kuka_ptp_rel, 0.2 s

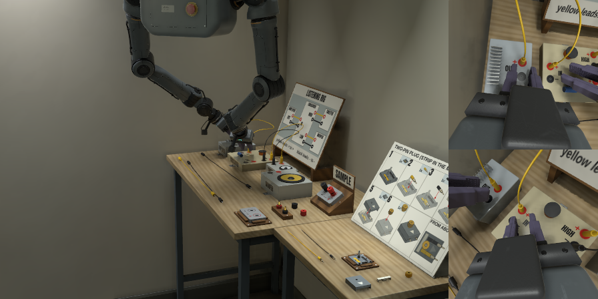R joints 7 8 -65 63 34 -28 37, 431 -32 890, 72 8 -69, 10 -99 -1, 26. L joints 22 20 -56 59 -18 -8 26, 507 60 908, 45 -53 -72, -76 -65 0, 26. Torso joints 727. Base. Camera -1812 -1038 1580, 86 43 -27, 45 -89 0

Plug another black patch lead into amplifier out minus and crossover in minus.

R: PTP_REL {A1 -4.42, A2 5.21, A3 -2.10, A4 10.88, A5 3.66, A6 -5.00, A7 -4.14}
L: PTP_REL {A1 -2.62, A2 5.61, A3 -0.13, A4 9.41, A5 -0.82, A6 -4.21, A7 0.44}
